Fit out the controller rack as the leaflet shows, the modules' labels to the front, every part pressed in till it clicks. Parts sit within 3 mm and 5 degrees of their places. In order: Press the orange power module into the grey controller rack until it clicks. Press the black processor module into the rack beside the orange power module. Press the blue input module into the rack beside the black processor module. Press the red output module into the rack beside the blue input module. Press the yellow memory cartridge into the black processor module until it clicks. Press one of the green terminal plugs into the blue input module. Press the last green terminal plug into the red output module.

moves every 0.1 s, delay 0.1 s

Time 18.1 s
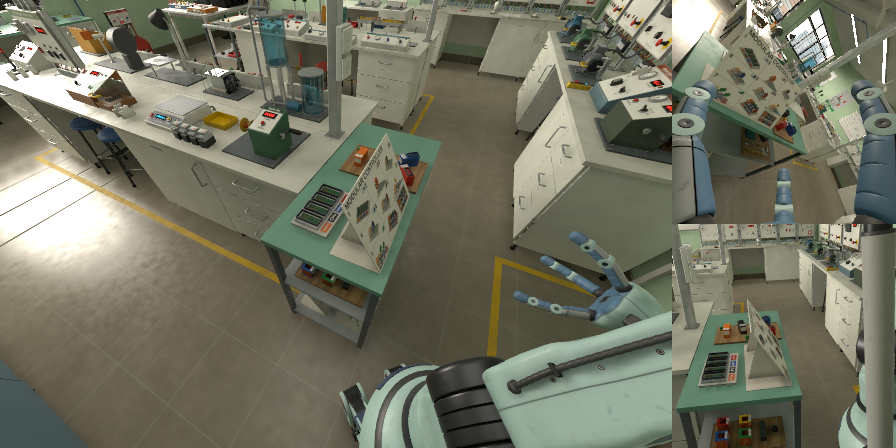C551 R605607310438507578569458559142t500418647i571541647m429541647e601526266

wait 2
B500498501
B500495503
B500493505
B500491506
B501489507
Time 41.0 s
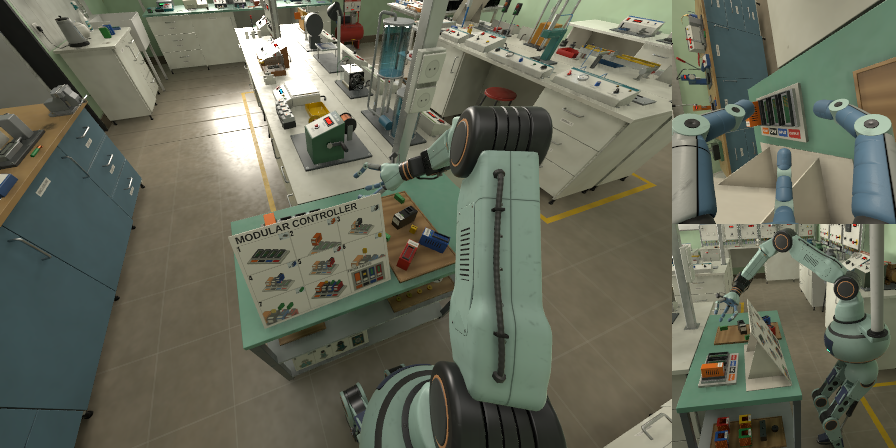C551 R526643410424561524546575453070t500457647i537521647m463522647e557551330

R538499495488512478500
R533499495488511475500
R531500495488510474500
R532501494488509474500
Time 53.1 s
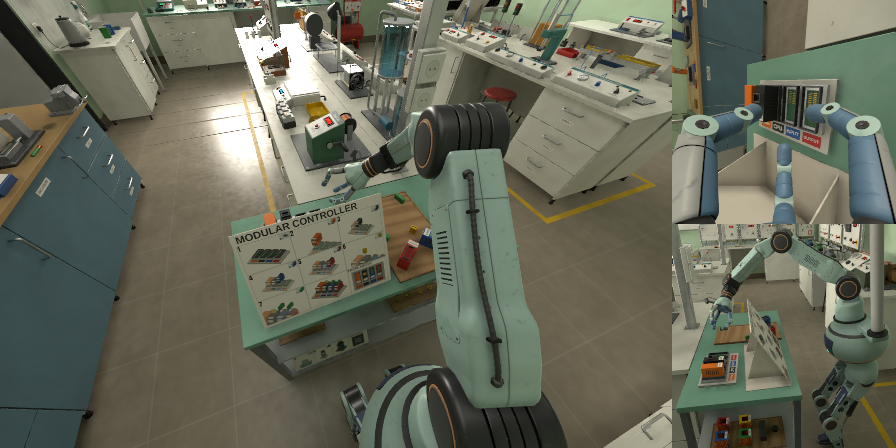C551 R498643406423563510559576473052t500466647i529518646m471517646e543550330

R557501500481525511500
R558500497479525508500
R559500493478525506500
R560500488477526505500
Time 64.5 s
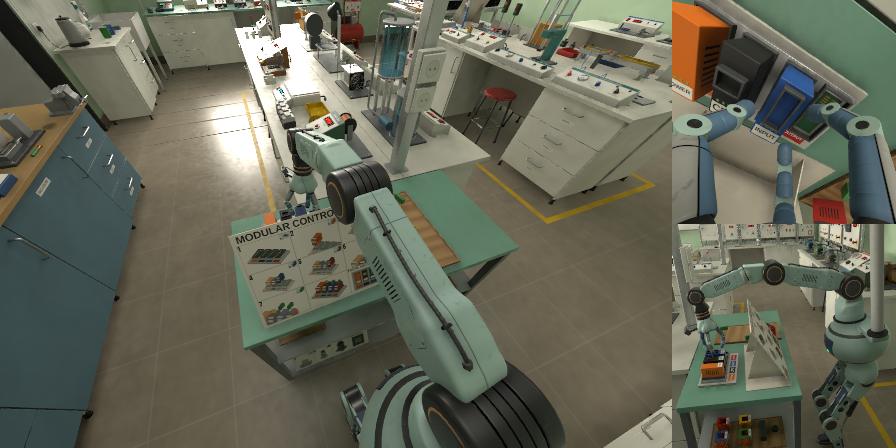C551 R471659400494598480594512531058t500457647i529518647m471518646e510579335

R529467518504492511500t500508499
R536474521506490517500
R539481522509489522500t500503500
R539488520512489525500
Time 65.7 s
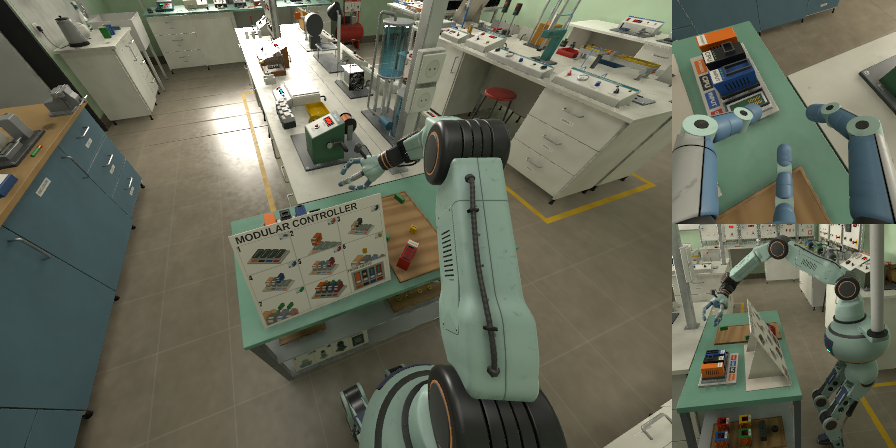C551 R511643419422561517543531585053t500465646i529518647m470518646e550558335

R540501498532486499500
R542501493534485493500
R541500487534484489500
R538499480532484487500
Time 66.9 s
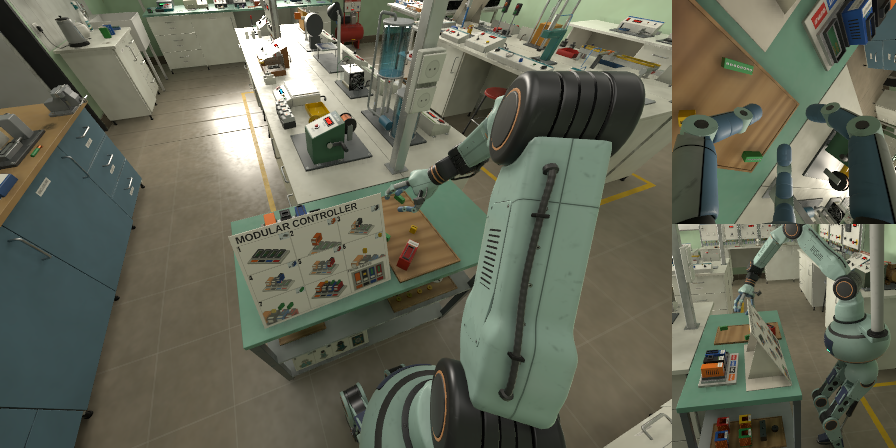C551 R551643393451585520453455576053t500466646i529518647m470518646e561536317

R509503470491486474500
R509506466490486475500
R510511463490485477500
R509518461490486482500
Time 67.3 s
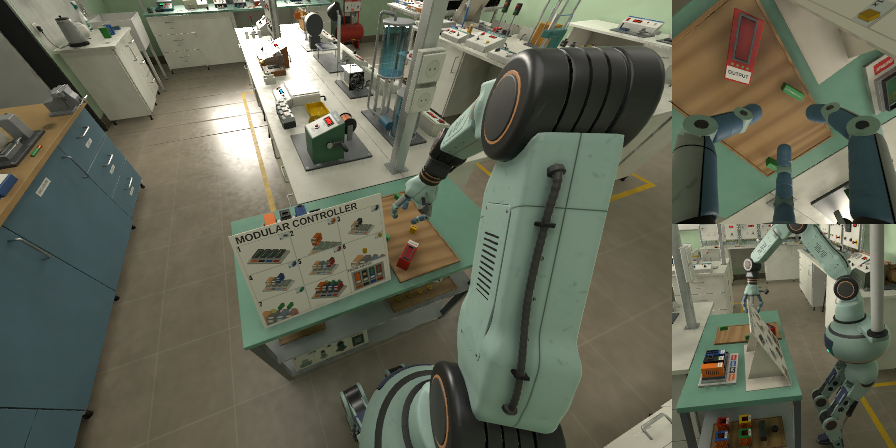C551 R556645378483599501426487566053t500466646i529518647m470518646e553530311

R508525463492488487500
R505528473495492492500
R503525482497495496500
R501517491
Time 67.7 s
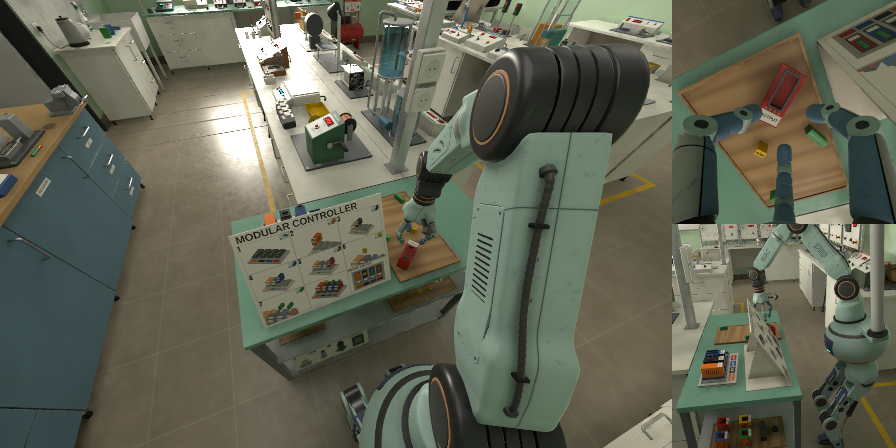C551 R560656364500599489416506554053t500466646i529518647m470518646e550529311

R500509498
R500504500500500499500
hold
hold
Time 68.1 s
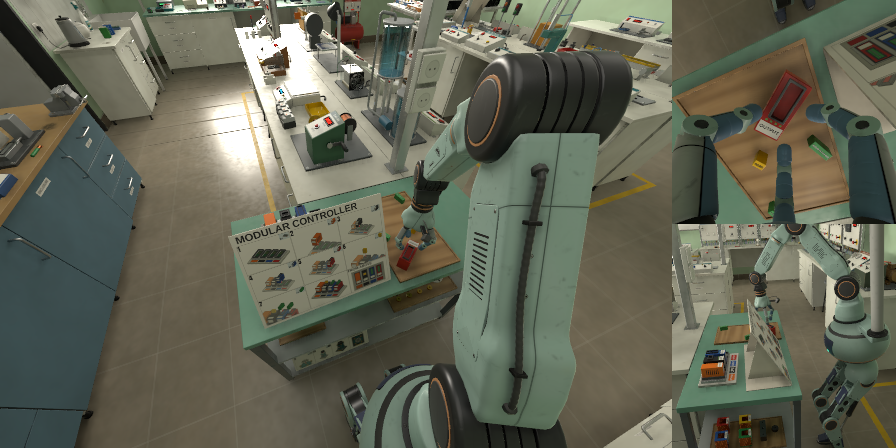C551 R560660362501599489415507553053t500466646i529518647m470518646e550531313

hold
R500503499500500501500t500491500i508504500m492504500
R499508498500500503500
R499514498499501503500t500493500
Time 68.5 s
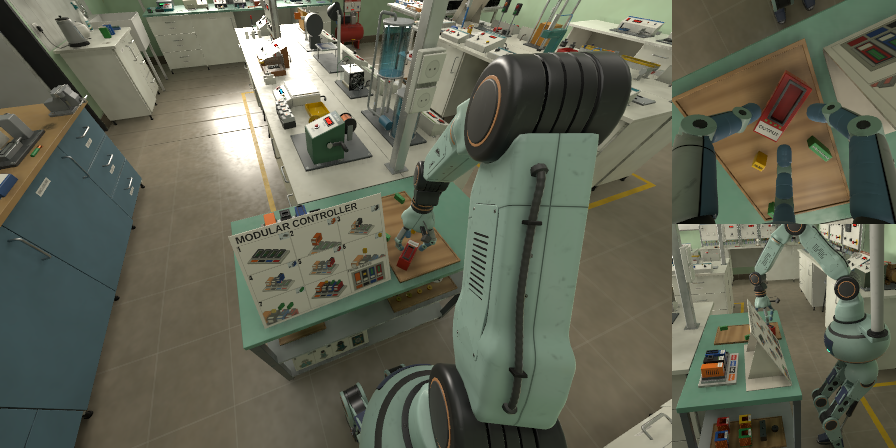C551 R560661362500599489415506553060t500462647i532519647m467519646e550531314

R499518498499501503500
R500518499
R500515500500500501500
R500511500
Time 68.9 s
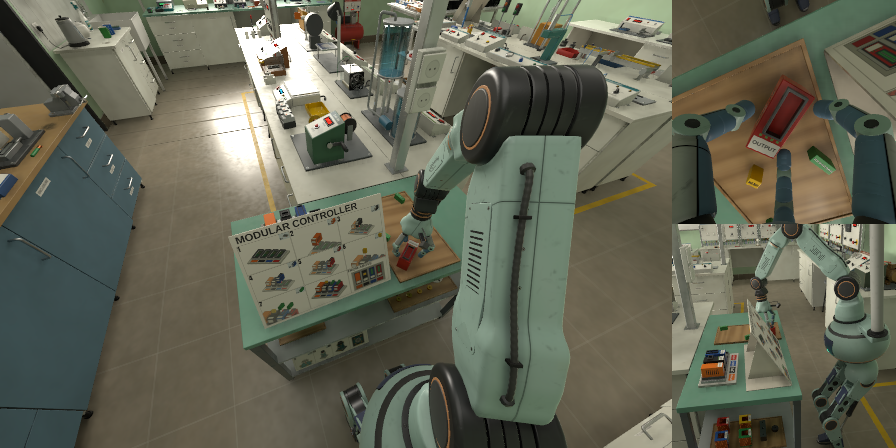C551 R559668361497599488416504554070t500457646i537522647m463521646e551535318

R500507500
hold
hold
hold
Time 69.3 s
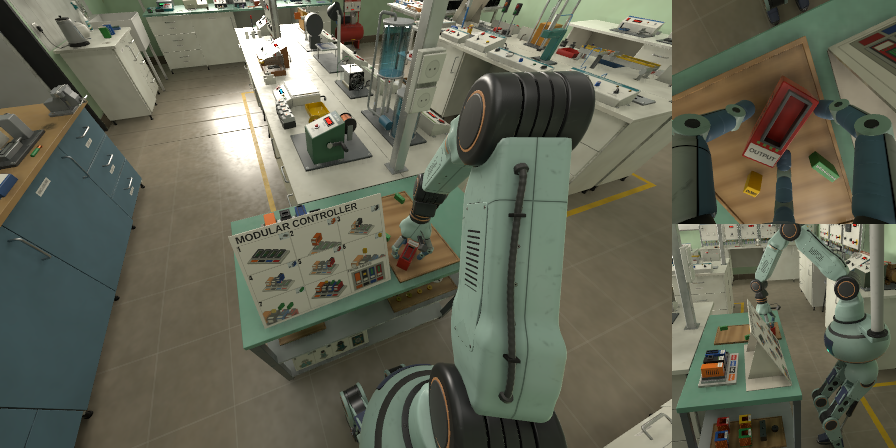C551 R559671361496599488416504554070t500457646i537522647m463521646e552537320

Rt500512500i490494500m510494501
hold
Rt500512500i490494500m510494500
Rt500509500i489494500m511494500
Rt500500499i501500499m512493499
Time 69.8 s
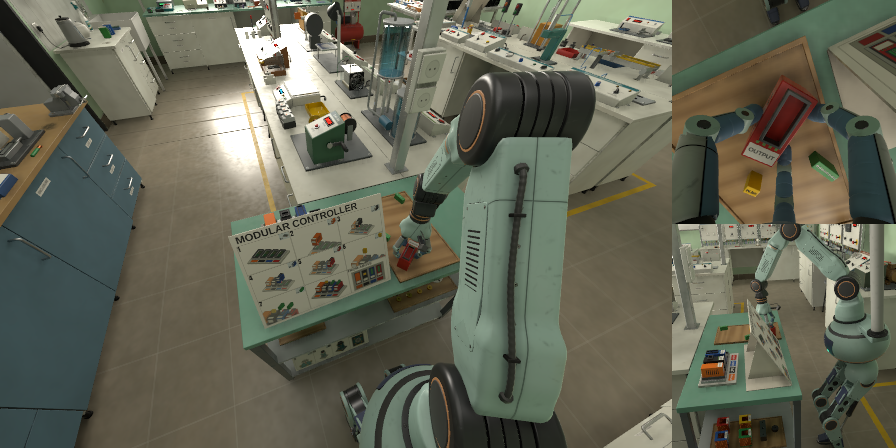C551 R559671361496599488416504554052t500467647i529518647m470518647e552537320

Rt500503499i498498499m506495499
Rt500517494i482488491m517488491
Rt500533486i465479479m532480478
Rt500541477i458475468m541474465
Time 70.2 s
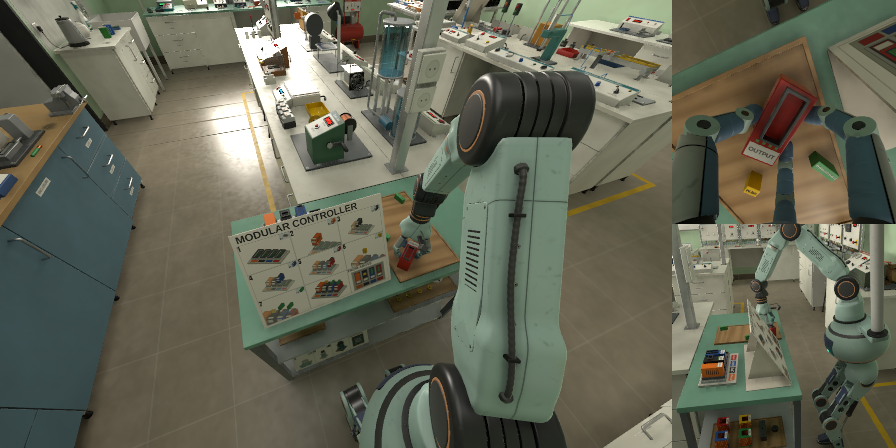C551 R559671361497599488416504554043t500467647i523515645m478516646e552537320

Rt500541477i467475474m533475472
Rt500543475i479474481m520474480
Rt500541477i479476479m520476480
hold
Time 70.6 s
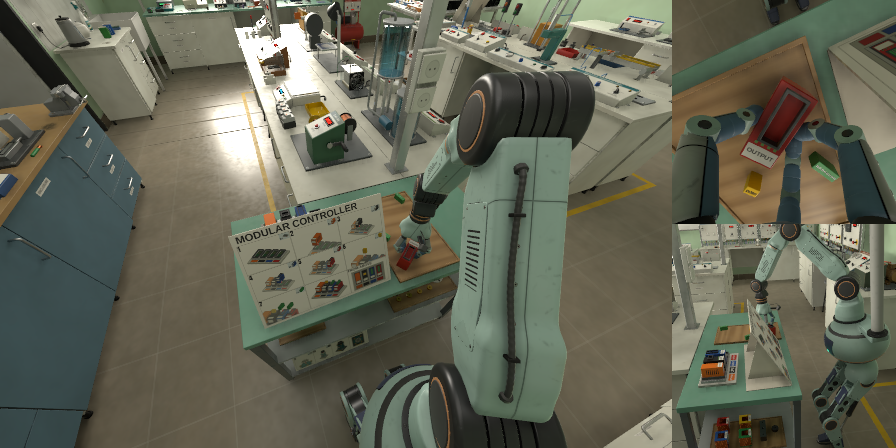C551 R559671361496599488416504554027t500468647i506515640m495515639e552537320

hold
R500496500
R500491501
R500485508500502500500
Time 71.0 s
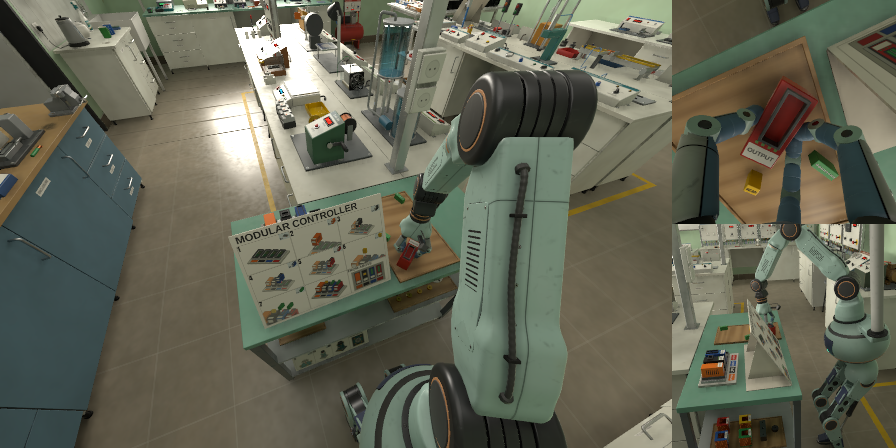C551 R559669361496599488416504554027t500468647i506516640m495516639e552537319

R499480518500505500500
R498479532501509499500
R497482544501513499500
R495487554501519499500
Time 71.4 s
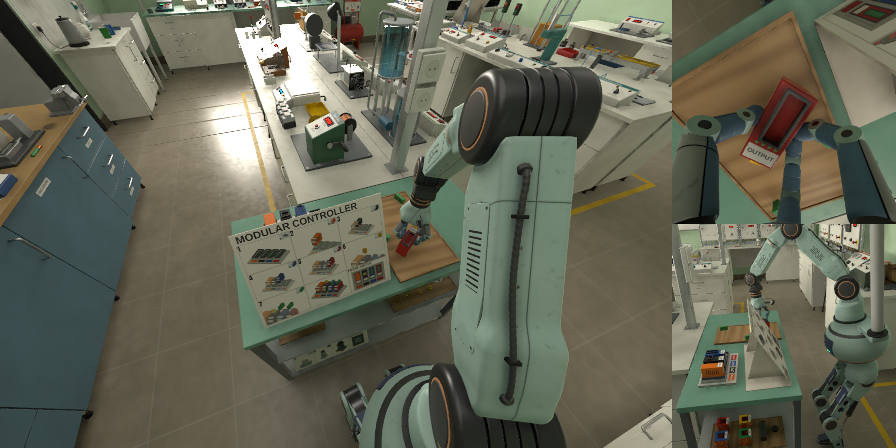C551 R559661372496599489422504562027t500468647i506516640m495516639e551536318

R493493558501523498500
R488496558502528498500
R483498554502531499500
R478499551502535499500
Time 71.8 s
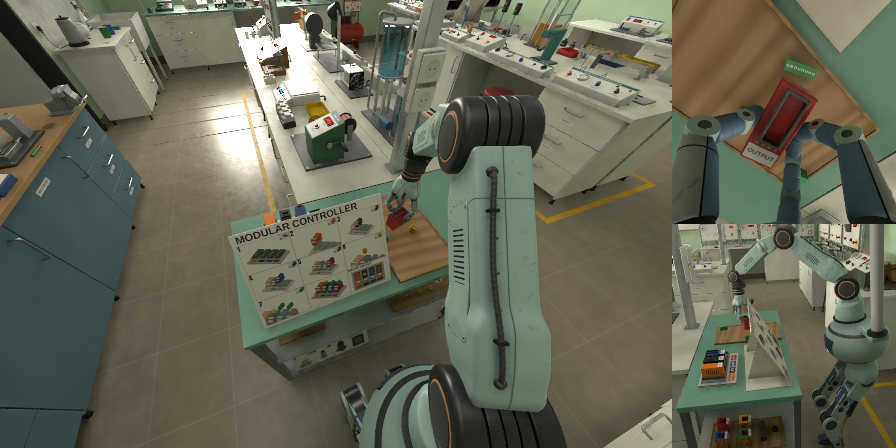C551 R555658397495600492450504586027t500468647i506516640m495516639e551546327

R473500545502538499500
R469500535502539500500
R464500527502540501500
R459500519502540501500
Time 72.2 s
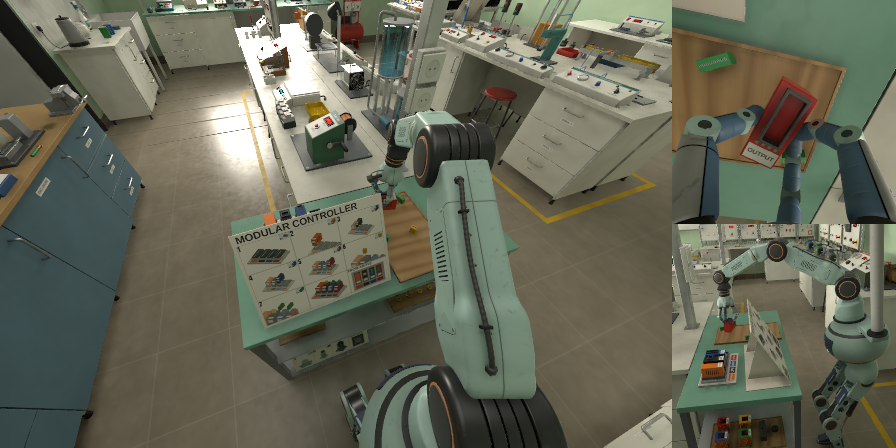C551 R543658415493600497505503600027t500468647i506516640m495516639e547560336

R455500511502540501500
R450499502501539502500
R448500494501536503500
R445500487500534503500
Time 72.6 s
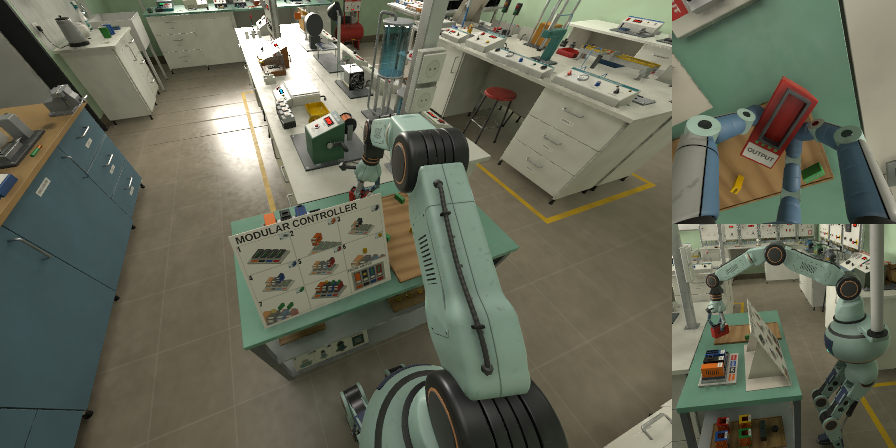C551 R522658419491600503560503580027t500468647i506516640m495516639e538563337

R444500481500530503500
R445499477500526503500
R448500474500522503500
R457502476500516503500
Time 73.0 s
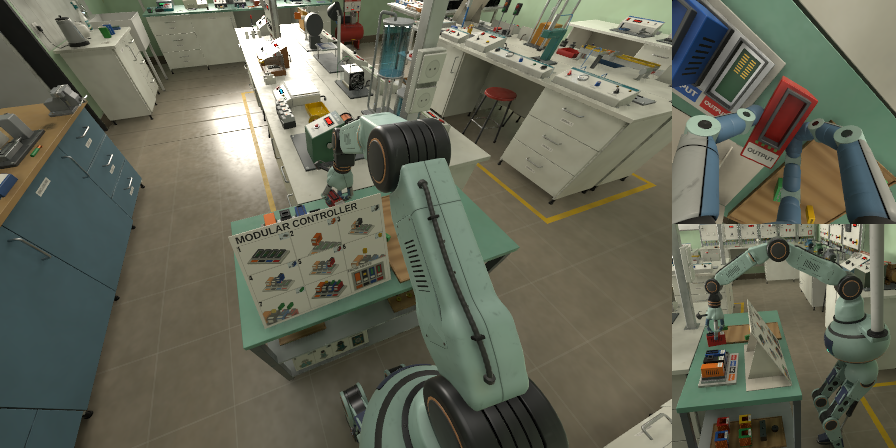C551 R498658410489599508588506547027t500468647i506516640m495516639e527557332

R467504481500511502500
R479505488499507501500
R490505494499503501500
hold
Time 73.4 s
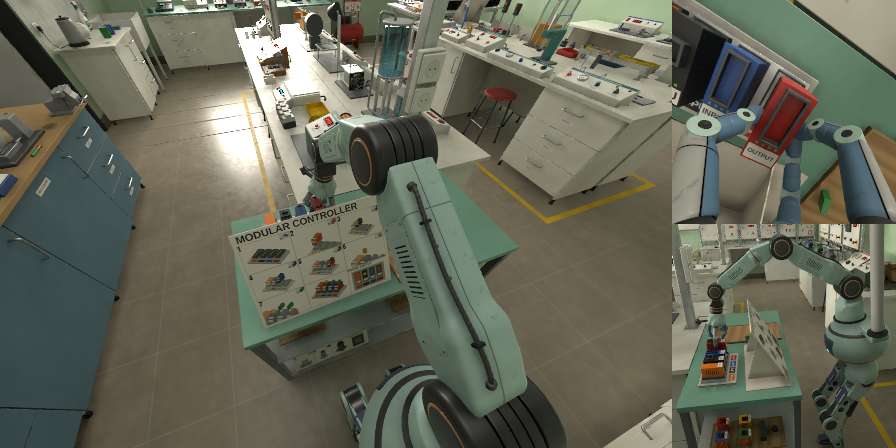C551 R485660403488599509594508534027t500468647i506516640m495516639e519553328

hold
R500499500500500500500
hold
R500500500
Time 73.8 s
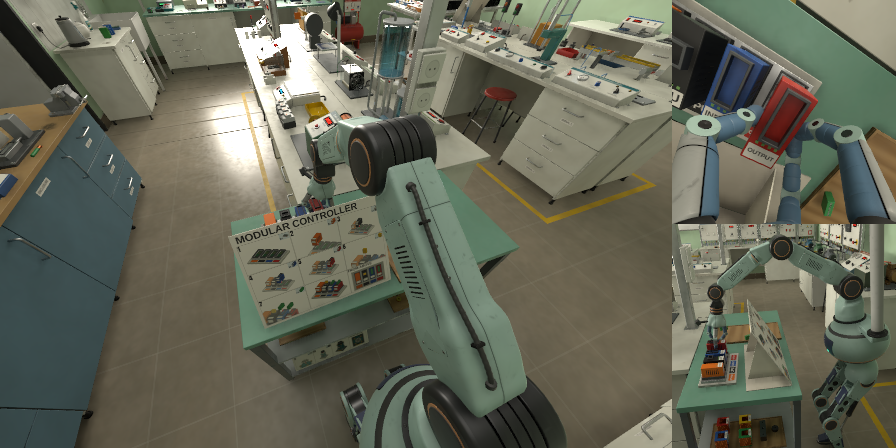C551 R484661403488599509594508533027t500468647i506516640m495516639e519554328

hold
R500502500
R499505500500501501500
R499507500
R500508500
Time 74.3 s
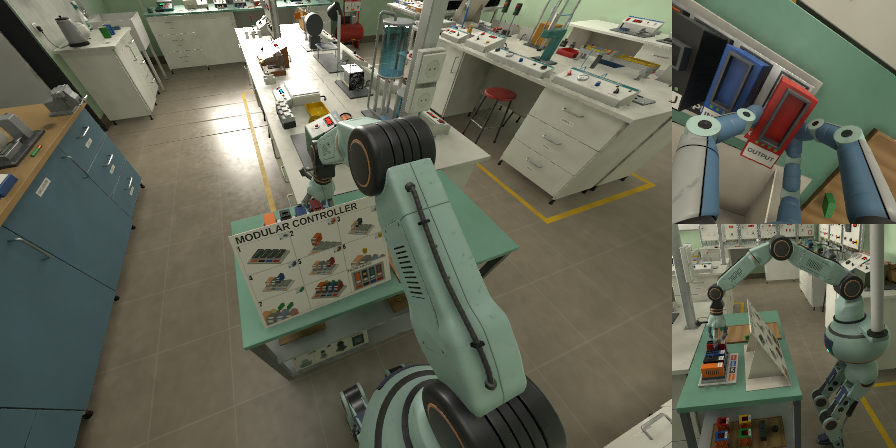C551 R484662403487599509594509533027t500468647i506516640m495516639e519554328

R500507499
R500505499501500500500
R500503500
hold
